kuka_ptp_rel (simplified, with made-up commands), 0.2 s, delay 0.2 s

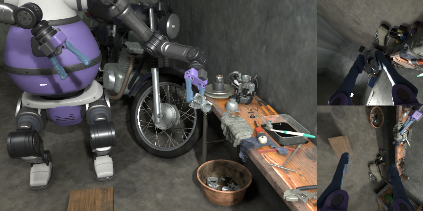R joints 96 11 -99 92 -81 49 -73, 461 120 276, 5 55 -84, 45 73 51, 100. L joints -17 38 29 94 83 -52 -5, 456 530 114, 79 -28 -54, -15 77 -62, 28. Torso joints 7. Camera 1535 204 615, -89 16 -42, 19 98 -3

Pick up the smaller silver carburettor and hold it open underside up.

R: PTP_REL {A1 -7.13, A2 0.95, A3 1.76, A4 -1.57, A5 -0.41, A6 -9.54, A7 1.94}
L: PTP_REL {A1 2.19, A2 -5.65, A3 -1.50, A4 0.07, A5 8.41, A6 -3.73, A7 -3.97}
L: GRIP(0.0)
SET_torso({t1 0.9})
